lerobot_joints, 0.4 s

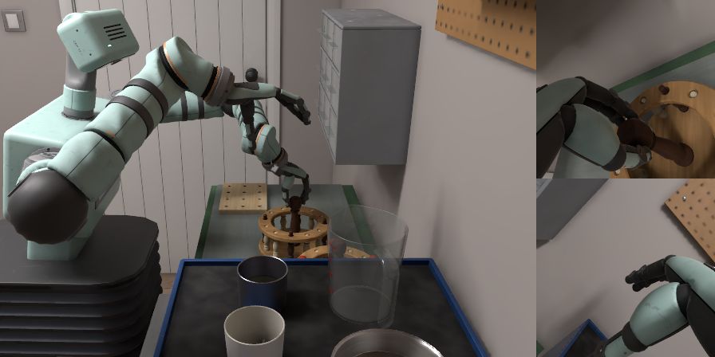R joints 91 92 -34 124 103 -87 77, 496 -237 443, 42 8 -90, 89 17 43, 81, tips 13 -10 103, 18 89 104, 3 90 105. L joints 96 44 -76 105 100 -125 156, 546 92 156, 1 0 -100, -84 -54 0, 28, tips 12 -18 105, 20 -58 105, 5 -58 106. Torso joints 182. Base. Camera 484 -1071 710, -1 92 -39, 100 1 0
{"right_j1.pos": 90.7, "right_j2.pos": 92.3, "right_j3.pos": -33.6, "right_j4.pos": 124.0, "right_j5.pos": 102.9, "right_j6.pos": -86.9, "right_j7.pos": 76.6, "right_grip.pos": 100, "right_thumb_x.pos": 12.6, "right_thumb_y.pos": -10.4, "right_thumb_z.pos": 103.3, "right_index_x.pos": 17.8, "right_index_y.pos": 89.0, "right_index_z.pos": 104.3, "right_middle_x.pos": 3.4, "right_middle_y.pos": 89.7, "right_middle_z.pos": 105.3, "left_j1.pos": 95.9, "left_j2.pos": 44.1, "left_j3.pos": -76.0, "left_j4.pos": 105.3, "left_j5.pos": 100.2, "left_j6.pos": -124.8, "left_j7.pos": 155.7, "left_grip.pos": 34, "left_thumb_x.pos": 12.2, "left_thumb_y.pos": -17.9, "left_thumb_z.pos": 104.9, "left_index_x.pos": 20.1, "left_index_y.pos": -57.7, "left_index_z.pos": 105.5, "left_middle_x.pos": 5.3, "left_middle_y.pos": -58.3, "left_middle_z.pos": 105.6, "t1.pos": 181.6, "forward.pos": 0.0, "left.pos": 0.0, "turn_left.pos": 0.0}

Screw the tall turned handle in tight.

{"right_j1.pos": 90.6, "right_j2.pos": 92.4, "right_j3.pos": -33.5, "right_j4.pos": 124.0, "right_j5.pos": 102.9, "right_j6.pos": -86.8, "right_j7.pos": 76.5, "right_grip.pos": 100, "right_thumb_x.pos": 12.6, "right_thumb_y.pos": -10.3, "right_thumb_z.pos": 103.3, "right_index_x.pos": 17.8, "right_index_y.pos": 89.0, "right_index_z.pos": 104.3, "right_middle_x.pos": 3.4, "right_middle_y.pos": 89.6, "right_middle_z.pos": 105.3, "left_j1.pos": 81.1, "left_j2.pos": 52.0, "left_j3.pos": -60.6, "left_j4.pos": 112.5, "left_j5.pos": 80.6, "left_j6.pos": -97.7, "left_j7.pos": 98.5, "left_grip.pos": 12, "left_thumb_x.pos": 14.5, "left_thumb_y.pos": -41.4, "left_thumb_z.pos": 97.8, "left_index_x.pos": 18.9, "left_index_y.pos": -48.8, "left_index_z.pos": 102.3, "left_middle_x.pos": 5.3, "left_middle_y.pos": -48.3, "left_middle_z.pos": 101.3, "t1.pos": 181.6, "forward.pos": -0.1, "left.pos": 0.0, "turn_left.pos": 0.0}
